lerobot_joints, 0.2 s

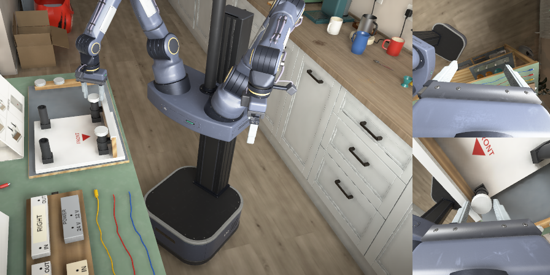R joints -4 18 -16 117 -22 44 -23, 380 -285 990, 0 0 -100, 48 -88 0, 55. L joints 20 0 0 89 -19 84 101, 355 416 1196, 0 0 -100, 87 50 0, 110. Torso joints 583. Base. Camera 1200 806 1879, -65 -42 -63, -60 79 9
{"right_j1.pos": -4.3, "right_j2.pos": 17.9, "right_j3.pos": -15.6, "right_j4.pos": 117.2, "right_j5.pos": -22.0, "right_j6.pos": 44.0, "right_j7.pos": -23.2, "right_grip.pos": 50, "left_j1.pos": 20.0, "left_j2.pos": -0.1, "left_j3.pos": 0.4, "left_j4.pos": 89.3, "left_j5.pos": -18.7, "left_j6.pos": 84.1, "left_j7.pos": 101.1, "left_grip.pos": 100, "t1.pos": 582.8, "forward.pos": 0.0, "left.pos": 0.0, "turn_left.pos": 0.0}

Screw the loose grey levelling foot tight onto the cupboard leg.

{"right_j1.pos": 0.5, "right_j2.pos": 17.5, "right_j3.pos": -9.9, "right_j4.pos": 117.2, "right_j5.pos": -24.5, "right_j6.pos": 44.7, "right_j7.pos": -50.0, "right_grip.pos": 50, "left_j1.pos": 20.0, "left_j2.pos": -0.1, "left_j3.pos": 0.4, "left_j4.pos": 89.3, "left_j5.pos": -18.7, "left_j6.pos": 84.1, "left_j7.pos": 101.1, "left_grip.pos": 100, "t1.pos": 582.8, "forward.pos": 0.0, "left.pos": 0.0, "turn_left.pos": 0.0}
